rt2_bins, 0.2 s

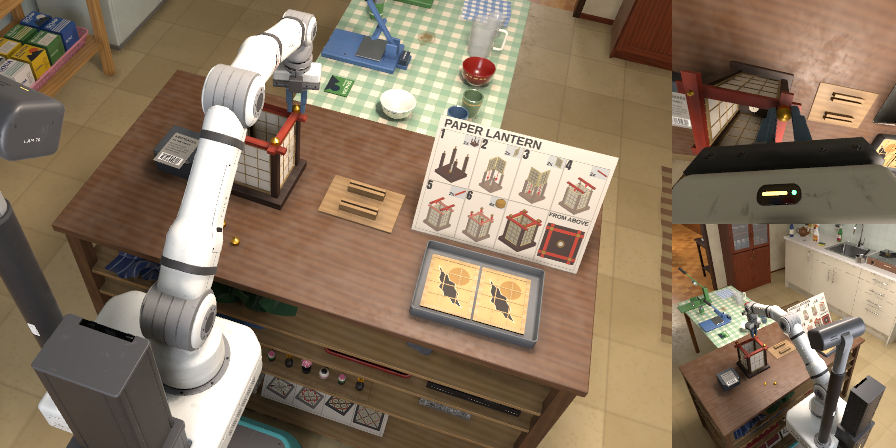R 720 20 222, 0 0 -100, 26 -97 0, 21. Base. Camera -476 -407 1282, 63 16 -76, 31 -95 6

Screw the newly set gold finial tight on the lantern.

0 128 128 128 128 128 128 254 128 128 128
